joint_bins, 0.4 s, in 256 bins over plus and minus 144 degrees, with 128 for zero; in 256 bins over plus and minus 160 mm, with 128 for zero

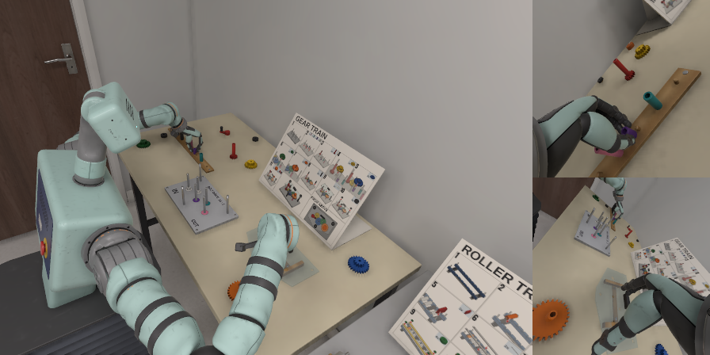R joints 13 94 22 123 135 -79 5, 435 -299 127, 0 0 -100, 57 82 0, 81, tips 13 -10 103, 18 89 104, 3 90 105. L joints 28 74 2 108 90 -84 45, 550 402 31, 0 0 -100, -100 10 0, 9, tips 13 -27 105, 21 -49 106, 5 -49 106. Torso joints 119. Base. Camera 58 -768 807, 49 65 -59, 82 -56 7

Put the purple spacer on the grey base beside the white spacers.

128 128 128 128 128 128 128 255 128 128 128 128 128 128 128 128 128 130 131 128 129 131 126 130 0 129 121 125 127 130 127 128 130 126 128 128 128 128
